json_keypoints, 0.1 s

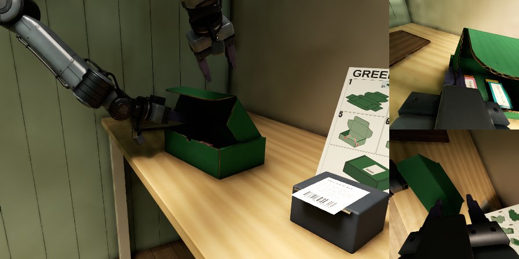R 397 -109 264, 51 40 -76, 86 -28 43, 58. L 375 69 107, 94 15 -31, 15 -99 -1, 6. Base. Camera -12 -736 322, 46 85 -28, 88 -48 0
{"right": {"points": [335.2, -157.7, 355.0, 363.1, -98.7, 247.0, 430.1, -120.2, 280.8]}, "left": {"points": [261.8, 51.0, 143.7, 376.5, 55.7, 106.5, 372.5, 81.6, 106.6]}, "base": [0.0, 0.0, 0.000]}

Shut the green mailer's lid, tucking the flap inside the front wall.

{"right": {"points": [340.3, -123.9, 364.5, 357.9, -73.3, 250.2, 427.9, -83.1, 283.3]}, "left": {"points": [262.4, 50.6, 143.6, 377.0, 56.2, 106.3, 373.3, 80.3, 106.5]}}
